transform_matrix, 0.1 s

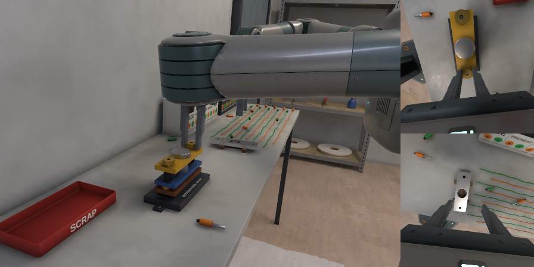R 470 -363 945, 0 0 -100, -6 -100 0, 84. L 571 -10 914, 0 0 -100, 99 -11 0, 29. Base. Camera 381 786 1194, 20 -94 -29, -97 -22 6
right matrix: 0.998 -0.058 -0.004 0.470 -0.058 -0.998 -0.002 -0.363 -0.004 0.002 -1.000 0.945; gripper: 0.084
left matrix: 0.108 0.994 0.002 0.571 0.994 -0.108 0.001 -0.010 0.001 0.002 -1.000 0.914; gripper: 0.029
base: 0.000 0.000 0.000

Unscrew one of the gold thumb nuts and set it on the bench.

right matrix: 0.998 -0.058 -0.004 0.470 -0.058 -0.998 -0.002 -0.363 -0.004 0.002 -1.000 0.944
left matrix: 0.572 0.820 0.001 0.571 0.820 -0.572 0.001 -0.011 0.001 0.000 -1.000 0.914; gripper: 0.040
